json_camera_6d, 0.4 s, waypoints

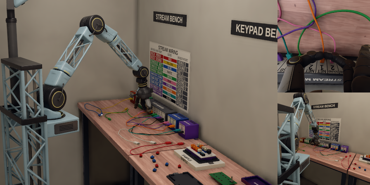R 54 127 2884, 15 94 31, -39 -23 89, 0, tips 0 -11 159, 30 119 162, 0 7 162, -30 122 159. Base. Camera 818, 1 -97 -23
{"arm": {"position": [0.054, 0.127, 2.884], "rotation": [-0.909, 0.254, -0.330, -0.389, -0.234, 0.891], "gripper": 0.000, "thumb": [0.000, -0.011, 0.159], "index": [0.030, 0.119, 0.162], "middle": [0.000, 0.007, 0.162], "ring": [-0.030, 0.122, 0.159]}, "base": [0.000, 0.000, 0.000]}

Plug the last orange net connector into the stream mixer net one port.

{"arm": {"position": [0.066, 0.126, 2.889], "rotation": [-0.908, 0.256, -0.333, -0.392, -0.235, 0.889], "gripper": 0.000, "thumb": [0.000, -0.005, 0.155], "index": [0.030, 0.109, 0.169], "middle": [0.000, -0.004, 0.155], "ring": [-0.030, 0.109, 0.168]}, "base": [0.000, 0.000, 0.000]}
